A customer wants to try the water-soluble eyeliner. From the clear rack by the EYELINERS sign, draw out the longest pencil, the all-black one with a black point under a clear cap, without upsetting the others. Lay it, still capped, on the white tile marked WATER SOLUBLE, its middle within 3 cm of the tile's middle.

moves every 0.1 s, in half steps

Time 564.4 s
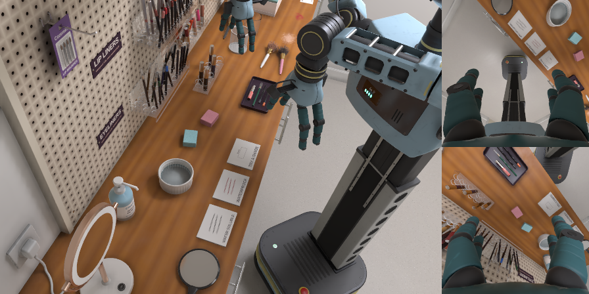C549 R528669509500600500547500412112t519434631i519566631m481566631r481434631e593609550 L556649400500600500453500588112t519566631i519434631m481434631r481566631e620593357

R504498499t500501500i500499500m500499500r500501500 L504500499
R496510499497500503500t500512500i500488500m500488500r500512500
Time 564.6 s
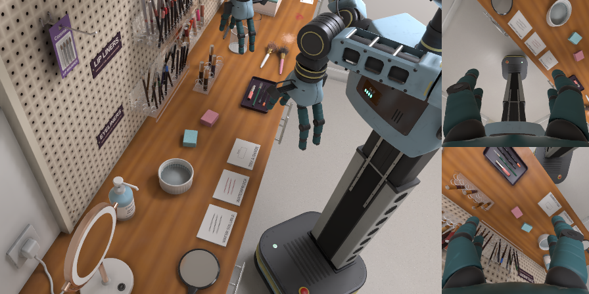C549 R528669509500600500547500412112t519435631i519565631m481565631r481435631e593609550 L556649400500600500453500588112t519566631i519434631m481434631r481566631e620593357

R485526497489498505500
R471550496479498509500t500511500i500489500m500489500r500511500
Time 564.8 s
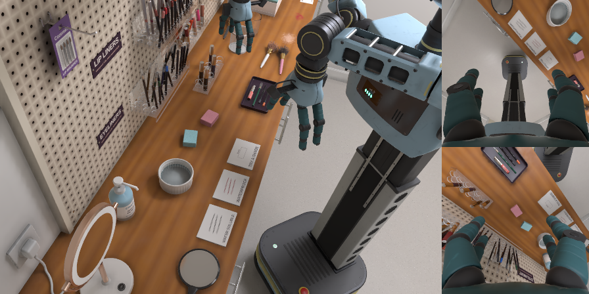C549 R526672509499600496547497412094t519445631i519556632m481556632r481444632e593610550 L556649400500600500453500588112t519566631i519434631m481434631r481566631e620593357

R460572496470498515500t500511499i500490499m500490499r500510499
R454586498465502520500t500511500i500489500m500489500r500511500
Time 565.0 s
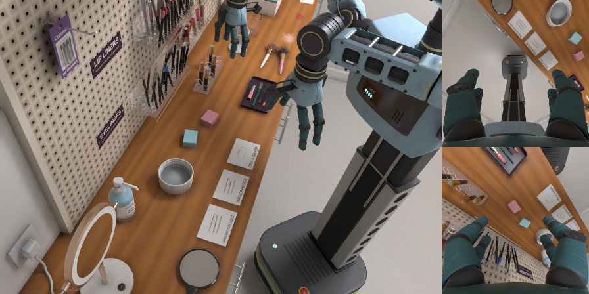C549 R522678509495599487548491413083t519451631i519550631m481550631r481450631e592613551 L556649400500600500453500588112t519566631i519434631m481434631r481566631e620593357

R455590500465504526500t500511500i500489500m500489500r500511500
R459584499466508530500t500505500i500489500m500489500r500511500 L504498499
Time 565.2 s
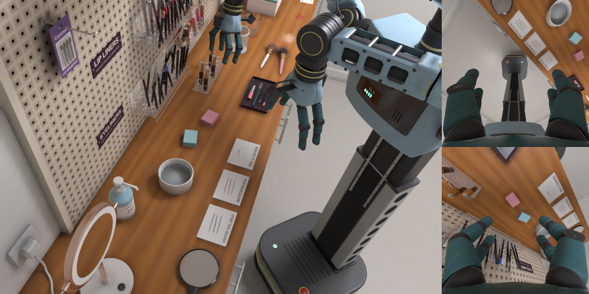C549 R518686508488597477547485413070t519458631i519544631m481544631r481456631e592615552 L556649400500600500453500588112t519566631i519434631m481434631r481566631e620593357

R465578500466512532500t500505500i500496500m500496500r500504500
R471570500469516534500t500505500i500496500m500496500r500504500
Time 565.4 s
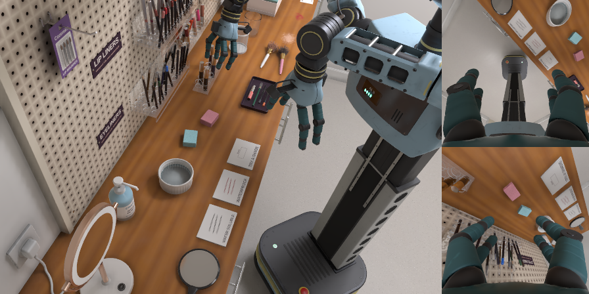C549 R514693508479592468546481413065t519460631i519540631m481540631r481460631e593617553 L556649400500600500453500588112t519566631i519434631m481434631r481566631e620593357

R474564502471518535500t500503500i500495500m500495500r500505500
R478558501475520536500t500513498i500478497m500478497r500522497
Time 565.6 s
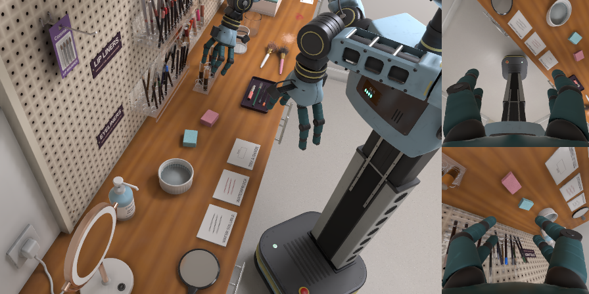C549 R512697508471588463544478413061t519462631i519539631m481539631r481461631e595619554 L556649400500600500453500588112t519566631i519434631m481434631r481566631e620593357

R480554502477522536500t500506499i500492499m500492499r500508499
R484546502479524535500t500498500i500503500m500503500r500497500
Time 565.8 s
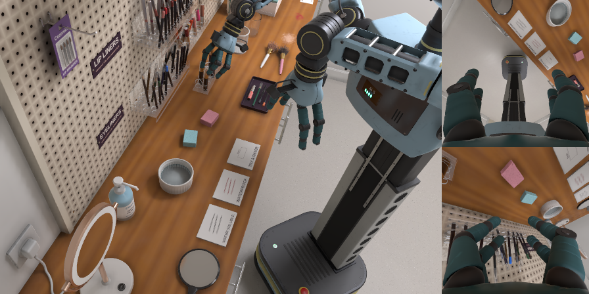C549 R509703508458581459541476412043t519469630i519528630m481528630r481472630e595621555 L556649400500600500453500588112t519566631i519434631m481434631r481566631e620593357

R486540501481526535500
R487532499483530534500
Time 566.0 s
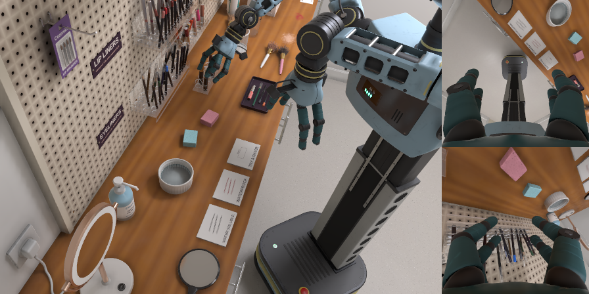C549 R508706508450575458538475411053t519464631i519534631m481534631r481466631e596622555 L556649400500600500453500588112t519566631i519434631m481434631r481566631e620593357

R487526497485532534500
R488516492488534531500
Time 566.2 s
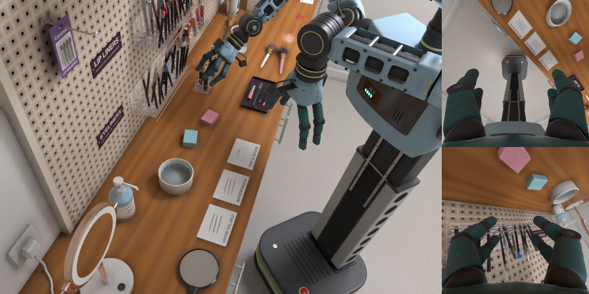C549 R506708508436566460530474408058t519463631i519537631m481537631r481463631e593621554 L556649400500600500453500588112t519566631i519434631m481434631r481566631e620593357

R488508490492536528500
R487496488497540525500
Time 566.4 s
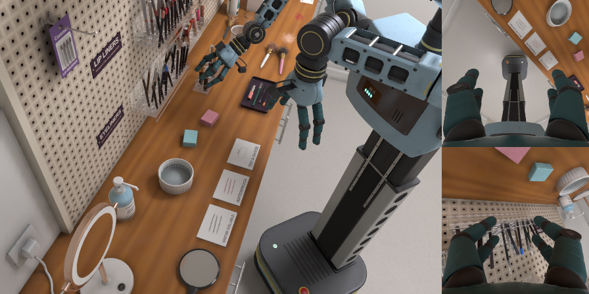C549 R504709507428560466523474406058t519463631i519537631m481537631r481463631e587616551 L556649400500600500453500588112t519566631i519434631m481434631r481566631e620593357

R490486490503542522500
R490476490508544517500
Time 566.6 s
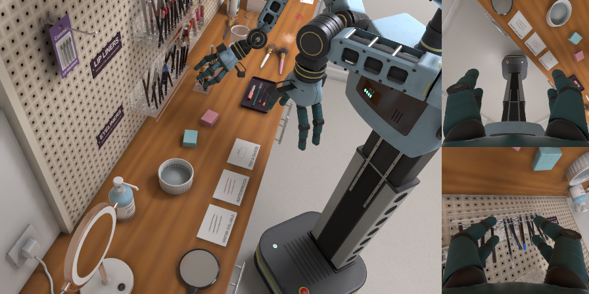C549 R503707506420555475513476404058t519463631i519537631m481537631r481463631e582615549 L556649400500600500453500588112t519566631i519434631m481434631r481566631e620593357

R491466488513544513500
R490458484518544508500
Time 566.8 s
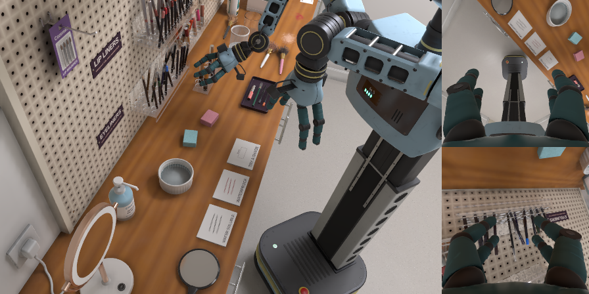C549 R501704506416553488501479402058t519463631i519537631m481537631r481463631e579614547 L556649400500600500453500588112t519566631i519434631m481434631r481566631e620593357

R492452481523542503500e466500483
R493448479525540501500e466508487
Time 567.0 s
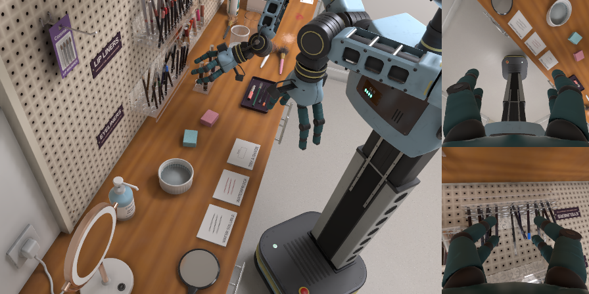C549 R500700504415552502489486402058t519463631i519537631m481537631r481463631e576614546 L556649400500600500453500588112t519566631i519434631m481434631r481566631e620593357

R493448479524536499500
R494454483522530499500
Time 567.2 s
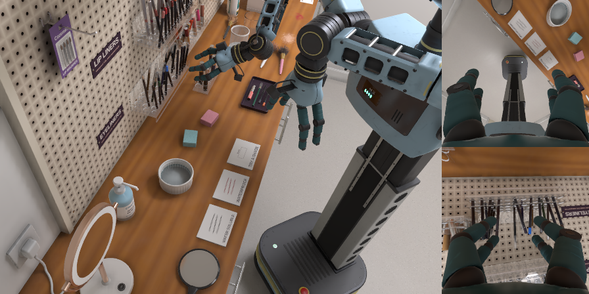C549 R499696503416552514479493402058t519463631i519537631m481537631r481463631e574615545 L556649400500600500453500588112t519566631i519434631m481434631r481566631e620593357

R497462486518524498500
R500474492512516499500
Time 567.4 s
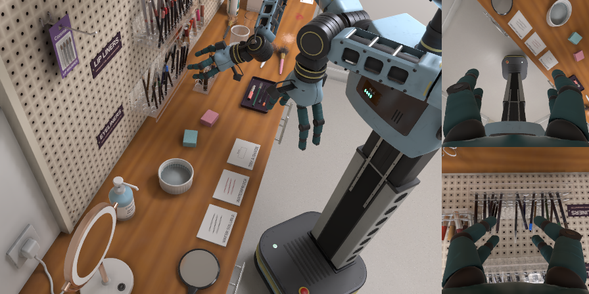C549 R499693502418552523472498404058t519463631i519537631m481537631r481463631e572618545 L556649400500600500453500588112t519566631i519434631m481434631r481566631e620593357

hold
hold
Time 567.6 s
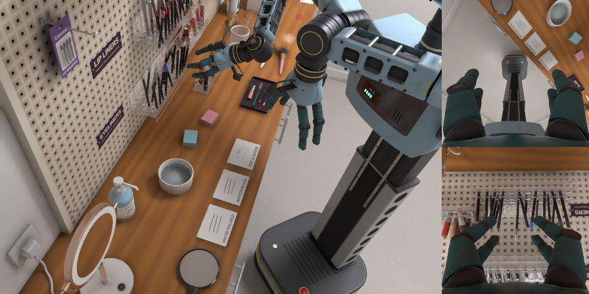C549 R499692502418552525470500405058t519463631i519537631m481537631r481463631e571620545 L556649400500600500453500588112t519566631i519434631m481434631r481566631e620593357

hold
hold
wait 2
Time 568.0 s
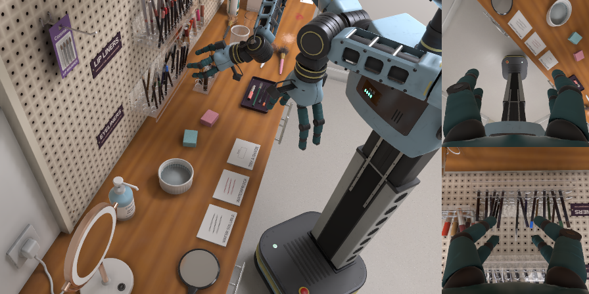C549 R499692502418552526470500405058t519463631i519537631m481537631r481463631e570620545 L556649400500600500453500588112t519566631i519434631m481434631r481566631e620593357

R504496499
R506496499
hold
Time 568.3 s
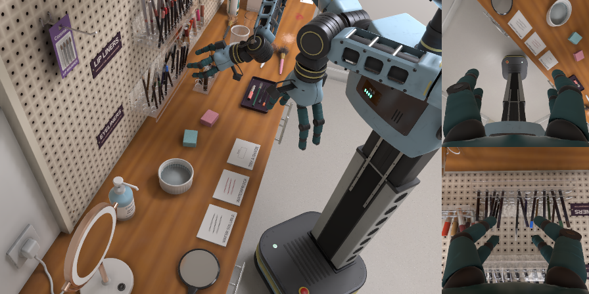C549 R499692502418551525470500405058t519463631i519537631m481537631r481463631e570620545 L556649400500600500453500588112t519566631i519434631m481434631r481566631e620593357

hold
hold
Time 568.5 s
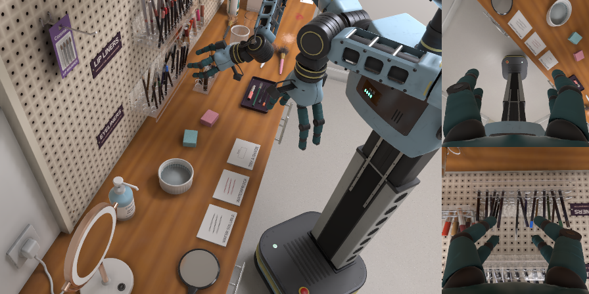C549 R499692502418551525470500405058t519463631i519537631m481537631r481463631e571620545 L556649400500600500453500588112t519566631i519434631m481434631r481566631e620593357

R502498500500500502500t500501500i500499500m500499500r500501500
R497494503502500508500t500512500i500488500m500488500r500512500
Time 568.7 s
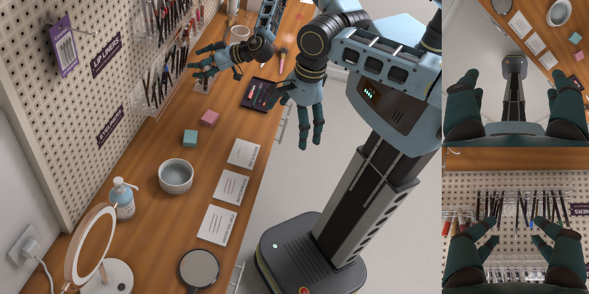C549 R499692502418551526470500405057t519463631i519537631m481537631r481463631e571620545 L556649400500600500453500588112t519566631i519434631m481434631r481566631e620593357

R491492504503500516500
R481488506506502527500t500512500i500488500m500488500r500512500
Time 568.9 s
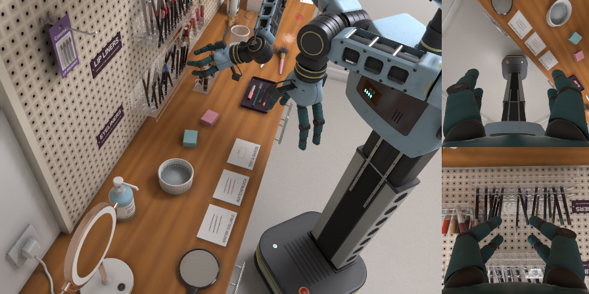C549 R498691502416548526470500405042t519471631i519530631m481530631r481470631e570621545 L556649400500600500453500588112t519566631i519434631m481434631r481566631e620593357

R473484508508502535500t500502500i500498500m500498500r500502500
R467482509507502541500t500509498i500487497m500487497r500513497
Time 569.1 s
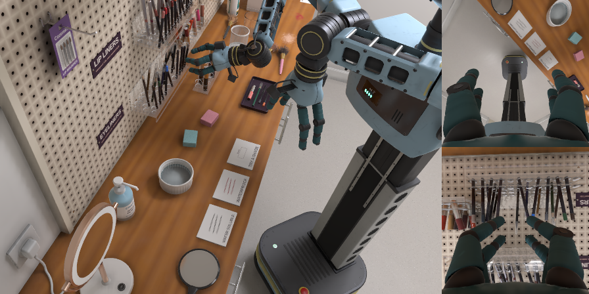C549 R495690503411537528470498405034t519475631i519525631m481525631r481475631e569625546 L556649400500600500453500588112t519566631i519434631m481434631r481566631e620593357

R465480510508502545500t500505500i500495500m500495500r500505500
R465480510508502545500i500495500m500495500r500505500
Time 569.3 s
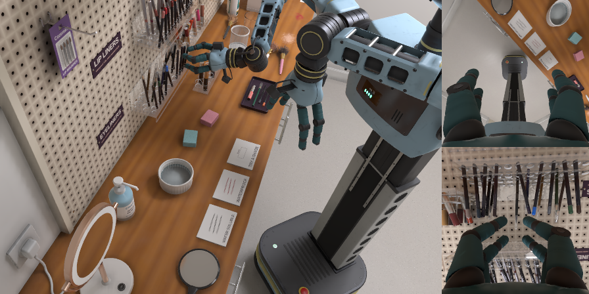C549 R491688504408525529469497405023t519480630i519519630m481519630r481481630e568630546 L556649400500600500453500588112t519566631i519434631m481434631r481566631e620593357

R464482512508502545500t500506498i500490497m500490497r500510497
R458490515509500539500t500517494i500474489m500474489r500526489
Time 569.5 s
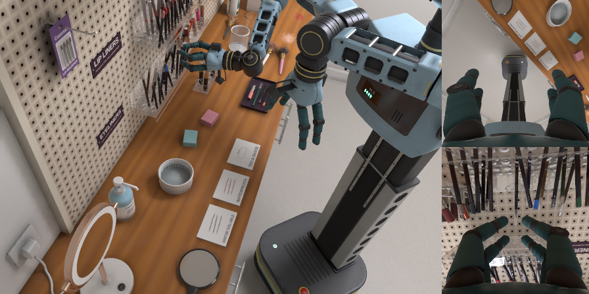C549 R488686505405512530469495405015t519484630i519515630m481515629r481485629e568637547 L556649400500600500453500588112t519566631i519434631m481434631r481566631e620593357

R454496516508500535500t500499501i500501501m500501501r500499501
R452502517506500525500
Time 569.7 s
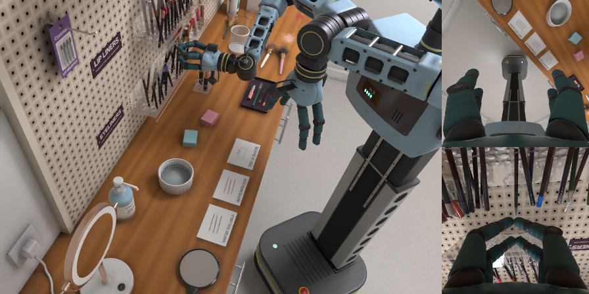C549 R484686507405503530470494405005t519487629i519508628m481509628r481491628e568643548 L556649400500600500453500588112t519566631i519434631m481434631r481566631e620593357

R454502514504500520500i500514505
R460502513
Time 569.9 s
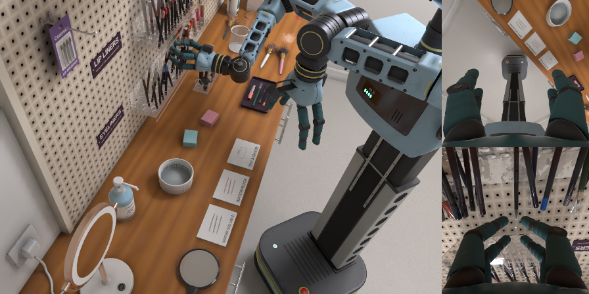C549 R479686508405497531470493405020t519481631i519517631m481517631r481483631e569649547 L556649400500600500453500588112t519566631i519434631m481434631r481566631e620593357

R465500510t500499500
R479498507
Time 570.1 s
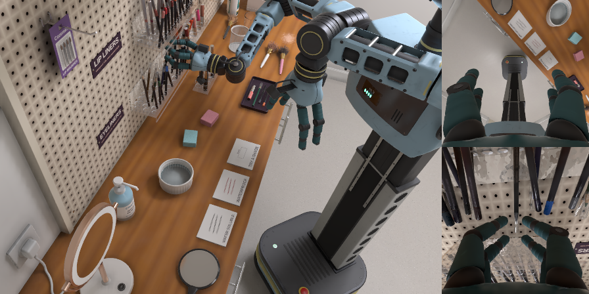C549 R476686509405496530470493405022t519481631i519519631m481518631r481482631e569652547 L556649400500600500453500588112t519566631i519434631m481434631r481566631e620593357

Rm500501500r500499500
hold
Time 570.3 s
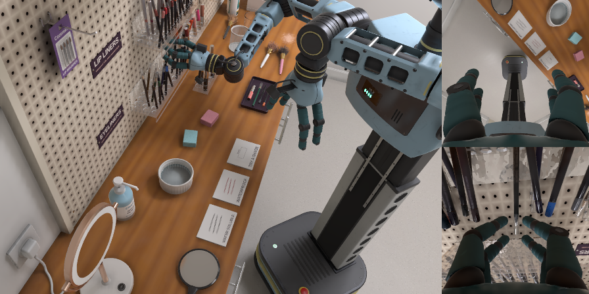C549 R475686509405496530470493405022t519481631i519519631m481519631r481481631e569653547 L556649400500600500453500588112t519566631i519434631m481434631r481566631e620593357

R502498500
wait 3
R502500498
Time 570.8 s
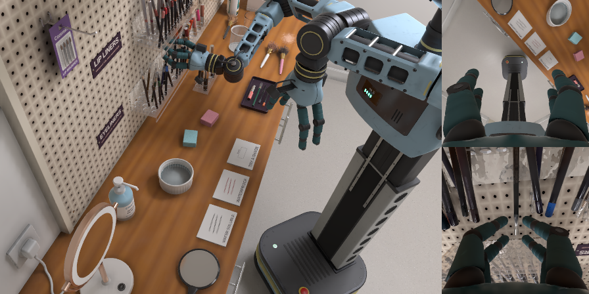C549 R475686509405496530470493405022t519481631i519519631m481519631r481481631e569653547 L556649400500600500453500588112t519566631i519434631m481434631r481566631e620593357

R502502498t500505500i500495500m500494500r500506500
hold
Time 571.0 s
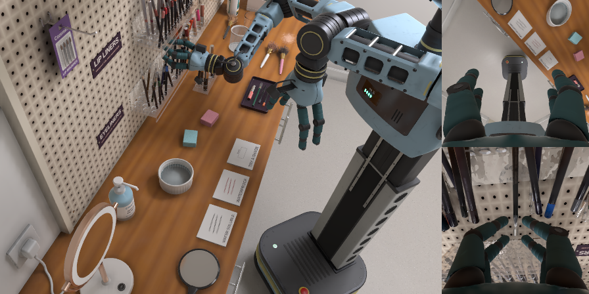C549 R475687509405496530470493405018t519483631i519517631m481517631r481483631e569654547 L556649400500600500453500588112t519566631i519434631m481434631r481566631e620593357

Rt500505500i500495500m500494500r500506500
Rt500505500i500495500m500494500r500506500
